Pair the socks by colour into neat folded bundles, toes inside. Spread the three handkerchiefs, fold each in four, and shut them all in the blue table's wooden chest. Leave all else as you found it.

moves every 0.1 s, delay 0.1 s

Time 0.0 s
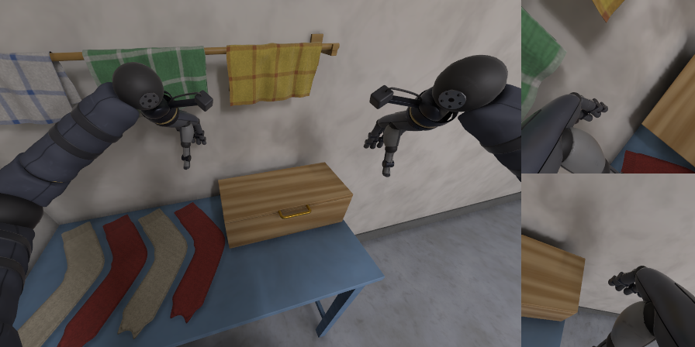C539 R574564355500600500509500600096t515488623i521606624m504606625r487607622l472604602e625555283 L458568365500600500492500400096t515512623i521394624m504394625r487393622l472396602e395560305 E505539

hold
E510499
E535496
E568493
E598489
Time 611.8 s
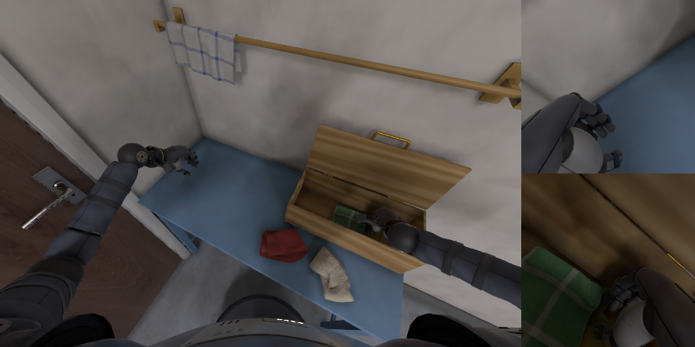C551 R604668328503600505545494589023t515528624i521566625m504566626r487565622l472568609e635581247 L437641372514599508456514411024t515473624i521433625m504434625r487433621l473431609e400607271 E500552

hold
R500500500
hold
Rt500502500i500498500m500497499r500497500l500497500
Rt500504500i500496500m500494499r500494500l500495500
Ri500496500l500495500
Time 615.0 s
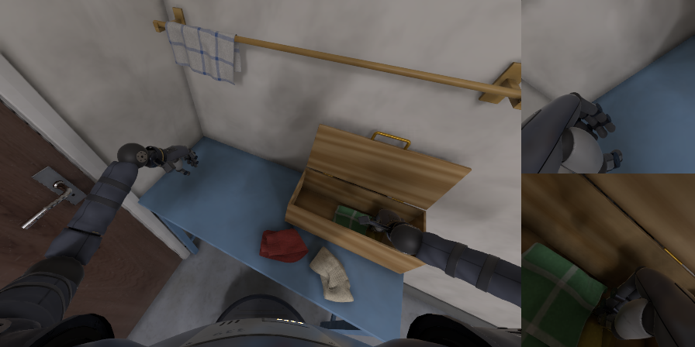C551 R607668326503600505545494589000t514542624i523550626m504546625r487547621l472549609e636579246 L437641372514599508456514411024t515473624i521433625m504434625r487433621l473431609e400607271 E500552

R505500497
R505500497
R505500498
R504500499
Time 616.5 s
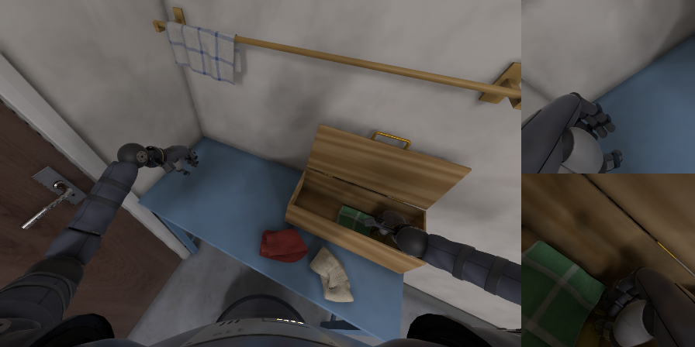C551 R610668325503600505545494589019t515529624i521565626m504562625r487564622l472564609e637577246 L437641372514599508456514411024t515473624i521433625m504434625r487433621l473431609e400607271 E500552

hold
hold
R500499500
R500498500
R501497500
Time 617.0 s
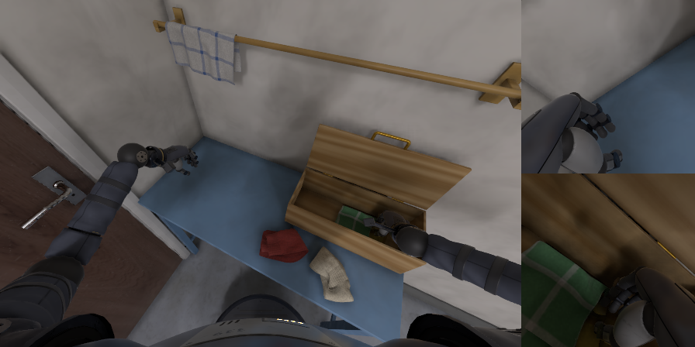C551 R610668325503600505545494589020t515529624i521565625m504564625r487565621l472567609e637577246 L437641372514599508456514411024t515473624i521433625m504434625r487433621l473431609e400607271 E500552

R501495499
R501492498
R501488498
R501484498
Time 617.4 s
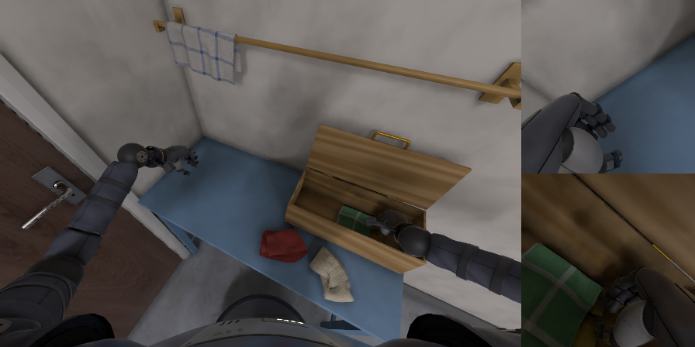C551 R610665325503600505545494589020t515529624i521565625m504564625r487565621l472567609e638573245 L437641372514599508456514411024t515473624i521433625m504434625r487433621l473431609e400607271 E500552

R499480498
R498477499
R496475499
R494473499
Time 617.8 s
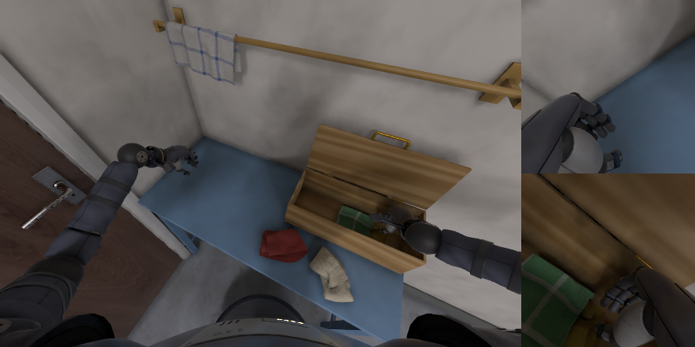C551 R609656324503600505545494589020t515529624i521565625m504564625r487565621l472567609e640565246 L437641372514599508456514411024t515473624i521433625m504434625r487433621l473431609e400607271 E500552

R491472499
R489472500
R484472501
R478473503
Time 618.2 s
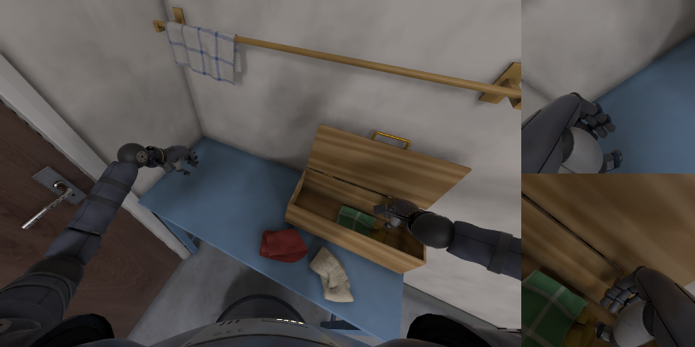C551 R605643324503600505545494589020t515529624i521565625m504564625r487565621l472567609e642559246 L437641372514599508456514411024t515473624i521433625m504434625r487433621l473431609e400607271 E500552

R475476505
R474480507
R481488505
R492496502
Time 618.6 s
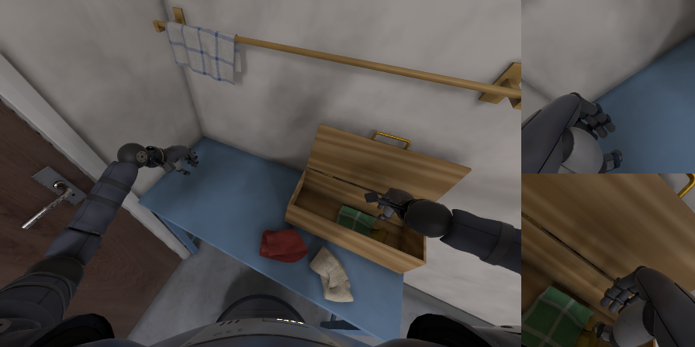C551 R594633326503600505545494589020t515529624i521565625m504564625r487565621l472567609e640566249 L437641372514599508456514411024t515473624i521433625m504434625r487433621l473431609e400607271 E500552

hold
hold
hold
R494499503501499500500t500499500i500501500m500502500r500501500l500501500 L500497500502500499500t500502500i500498500m500498500r500498500l500498500
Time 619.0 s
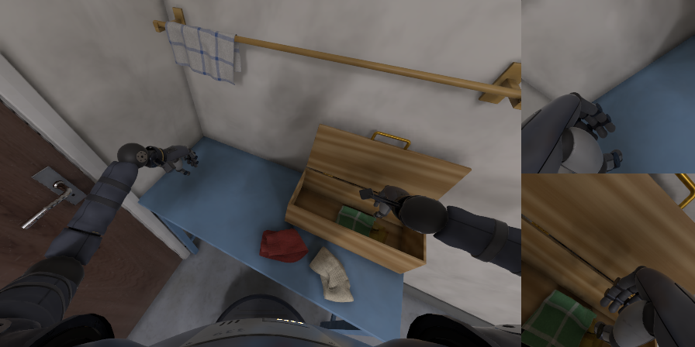C551 R593633326503600505545494589020t515529624i521565625m504564625r487565621l472567609e640567249 L437640372514599508456514411024t515473624i521433625m504434625r487433621l473431609e399607272 E500552

R486497506503498499500t500491500i500509500m500509500r500509500l500509500 L500494500504499498500t500507500i500493500m500493500r500493500l500493500
R477495509505497499500e493522509 L500491501507498497500
R472493511507496499500i500506500 L500488501509498496500
R470492512508495498500t500498500 L500487501510498495500
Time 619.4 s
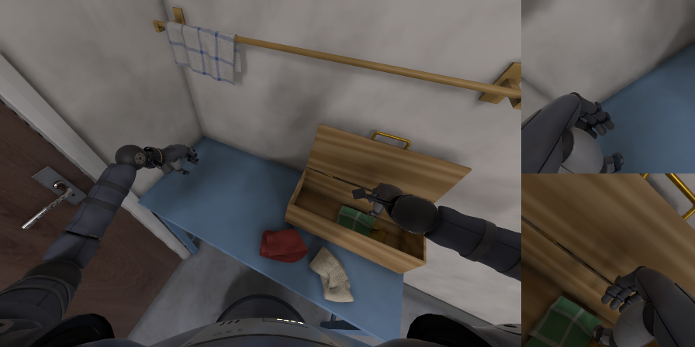C551 R586631330504599511542489590036t515521624i521573625m504572625r487573621l472575609e636576252 L437637373517597517458522412037t515479624i521427625m504428625r487427622l473425609e399608268 E500552

R470493512508495498500 L500488501510497495500
R470492513508496499500 L500488502510497495500
R471492512508496499500 L500488502510497495500
R471491512509496498500 L500488501509497495500
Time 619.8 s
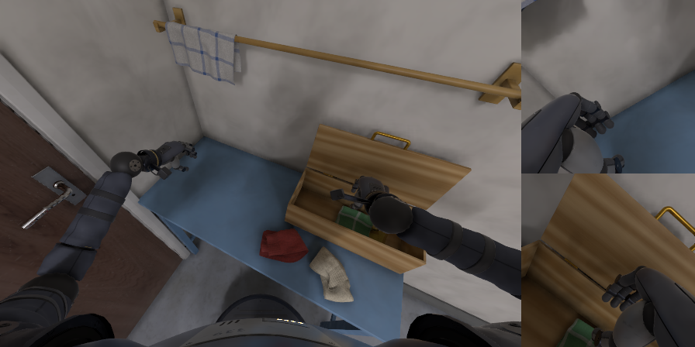C551 R573628336505597523535477591038t515520624i521573625m504573625r487574621l472576609e629589258 L437631374523592532464539415038t515480624i521426625m504427625r487426622l473424609e399611262 E500552

R471491511509496498500 L500488501509497496500
R471490511509496499500 L500488501510497496500
R471491511509496499500e482517514 L500488502510497496500
R472491512510496498500e481515515 L501488502509497496500
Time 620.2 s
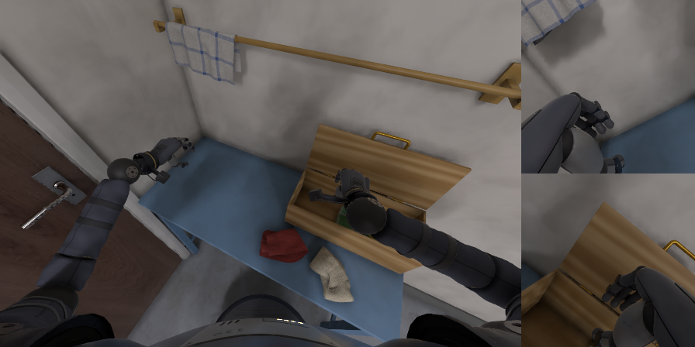C551 R560624341505593537529463589038t515520624i521573625m504573625r487574621l472576609e620599264 L437626375527584547471553421038t515480624i521426625m504427625r487426622l473424609e401613258 E500552

R472490512511496498500 L501489502509497496500
R471489511511496499500 L501488502509497497500
R471488511511496499500 L500488501509497497500
R471487512512497499500 L500488501510497497500
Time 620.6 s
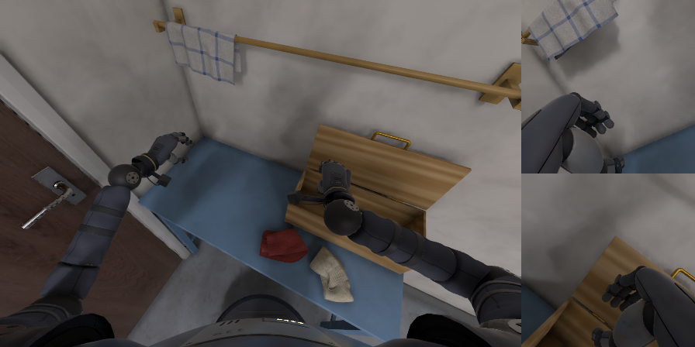C551 R547619347505586552522449583038t515520624i521573625m504573625r487574621l472576609e611606269 L438620377529575559478565428038t515480624i521426625m504427625r487426622l473424609e403616255 E500552

R470486512513496499500e479510514 L500489502510497497500
R471486511513496498500e481507514 L500489502509497497500
R472486511513496498500e481507512 L501489502509497497500
R472486511513496499500e481507511 L501488502510498497500
